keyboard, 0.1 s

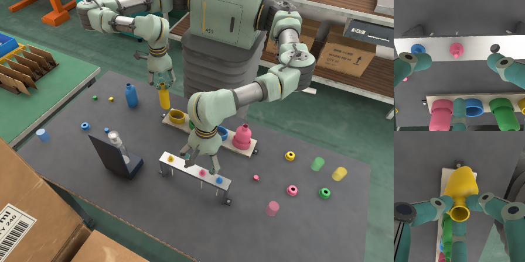R -127 674 763, 0 100 0, 74 0 67, 17, tips 0 -16 146, 15 8 146, -15 8 145. L 32 677 418, 0 100 1, -100 0 -4, 72, tips 0 44 147, 38 -22 147, -38 -22 147. Base. Camera 861, 1 79 62, 100 -1 0

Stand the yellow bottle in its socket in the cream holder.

R> d11 s6 q7 x15 L> s2
